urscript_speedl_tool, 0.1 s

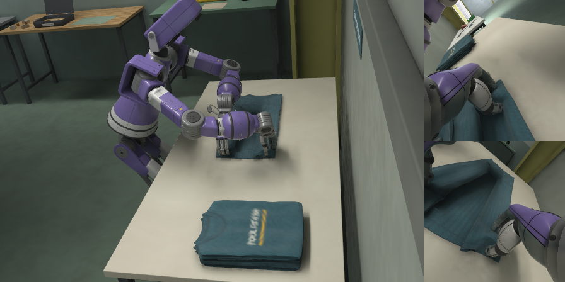R 115 1039 1683, 0 100 -1, 22 1 97, 41, tips 15 15 125, 21 71 126, 4 71 125, -13 71 122. L -82 1039 1725, 0 100 0, 22 0 98, 38, tips 15 -20 124, 21 -73 125, 4 -73 125, -12 -71 122. Base. Camera 1858, -6 50 87, 99 13 0

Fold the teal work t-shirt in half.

speedl(in_tool([0.001, 0.017, -0.005, 0.00, 0.00, 0.00]), a=5) # right
rq_move(175) # right
set_thumb([0.000, 0.000, 0.000]) # right
set_index([0.000, -0.019, 0.000]) # right
set_middle([0.000, -0.017, 0.000]) # right
set_ring([0.000, -0.016, 0.000]) # right
speedl(in_tool([0.001, 0.014, 0.000, 0.00, 0.00, 0.00]), a=5) # left
rq_move(174) # left
set_thumb([0.000, -0.013, 0.000]) # left
set_index([0.000, 0.011, 0.000]) # left
set_middle([0.000, 0.010, 0.000]) # left
set_ring([0.000, 0.016, 0.000]) # left
set_base([0.000, 0.000, 0.00])
